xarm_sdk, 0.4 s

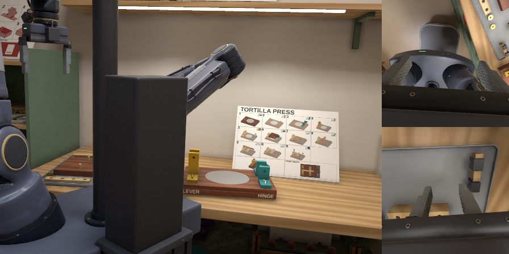R 262 -443 102, 0 0 -100, -67 75 0, 44. L 304 -53 404, 0 0 -100, 0 -100 0, 110. Base. Camera -648 466 436, 62 -76 -17, -77 -64 4
right.set_servo_cartesian([262.0, -442.8, 101.8, 179.9, 0.0, -138.3])
right.set_gripper_position(339)
left.set_servo_cartesian([304.3, -53.3, 403.7, -179.9, 0.1, 0.0])
left.set_gripper_position(850)
base.move(0.0, 0.0, 0.0)

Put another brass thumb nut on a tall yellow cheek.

right.set_servo_cartesian([292.7, -377.2, 92.5, 180.0, 0.3, -120.4])
left.set_servo_cartesian([304.2, -53.4, 403.5, -179.9, 0.1, 0.0])
